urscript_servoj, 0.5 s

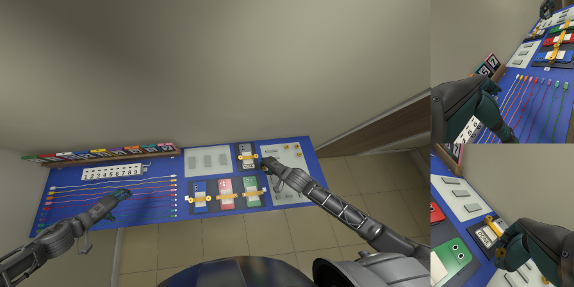R joints -33 55 -13 121 17 -36 29, 331 -295 85, 0 0 -100, 95 30 0, 20, tips 15 28 125, 24 61 125, 6 63 125, -10 43 55. L joints 40 106 -99 125 -7 2 66, 252 414 155, 0 0 -100, -82 57 0, 96, tips 15 12 123, 21 -106 124, 4 -106 125, -13 -107 122. Torso joints 583. Base. Head -9 69. Camera 215 -8 863, 36 -5 -93, -15 -99 0
servoj([-0.5743, 0.9638, -0.2335, 2.1193, 0.2956, -0.6291, 0.5117]) # right
rq_move(203) # right
set_thumb([0.015, 0.028, 0.125]) # right
set_index([0.024, 0.061, 0.125]) # right
set_middle([0.006, 0.063, 0.125]) # right
set_ring([-0.010, 0.043, 0.055]) # right
servoj([0.6974, 1.8574, -1.7356, 2.1745, -0.1290, 0.0312, 1.1501]) # left
rq_move(0) # left
set_thumb([0.015, 0.012, 0.123]) # left
set_index([0.021, -0.106, 0.124]) # left
set_middle([0.004, -0.106, 0.125]) # left
set_ring([-0.013, -0.107, 0.122]) # left
set_torso([0.583])
set_base([0.000, 0.000, 0.0000])
set_head([-0.1509, 1.1990])

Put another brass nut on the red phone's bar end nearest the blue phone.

servoj([-0.3561, 0.9982, -0.5486, 2.1610, 0.3999, -0.6219, 0.2303]) # right
rq_move(243) # right
set_thumb([0.015, 0.040, 0.121]) # right
set_index([0.023, 0.056, 0.124]) # right
set_middle([0.006, 0.058, 0.123]) # right
set_ring([-0.010, 0.043, 0.056]) # right
set_base([0.000, 0.000, -0.0002])
set_head([-0.1528, 1.1991])
